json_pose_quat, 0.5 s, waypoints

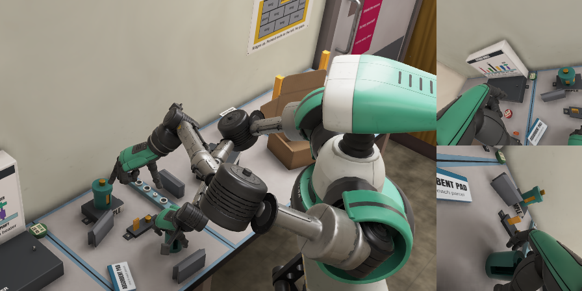R 392 -151 39, -22 -32 -92, 83 -56 -1, 70, tips 15 4 124, 24 89 125, 6 90 126, -10 41 64, -22 39 59. L 489 -63 302, -1 -1 -100, -100 0 1, 72, tips 15 12 123, 16 -105 124, 7 -44 75, -10 -40 66, -21 -39 60. Base. Camera 345 1024 1220, -3 -81 -58, -100 -3 9
{"right": {"position": [0.392, -0.151, 0.039], "rotation": [0.090, 0.867, 0.459, -0.175], "gripper": 0.070, "thumb": [0.015, 0.004, 0.124], "index": [0.024, 0.089, 0.125], "middle": [0.006, 0.090, 0.126], "ring": [-0.010, 0.041, 0.064], "little": [-0.022, 0.039, 0.059]}, "left": {"position": [0.489, -0.063, 0.302], "rotation": [0.005, 0.706, -0.708, 0.001], "gripper": 0.072, "thumb": [0.015, 0.012, 0.123], "index": [0.016, -0.105, 0.124], "middle": [0.007, -0.044, 0.075], "ring": [-0.010, -0.040, 0.066], "little": [-0.021, -0.039, 0.060]}, "base": [0.000, 0.000, 0.000]}

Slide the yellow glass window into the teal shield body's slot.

{"right": {"position": [0.392, -0.151, 0.054], "thumb": [0.015, 0.004, 0.125], "middle": [0.006, 0.090, 0.125], "ring": [-0.010, 0.040, 0.066], "little": [-0.021, 0.039, 0.059]}, "left": {"position": [0.489, -0.064, 0.302], "index": [0.015, -0.106, 0.124], "middle": [0.006, -0.044, 0.075]}}
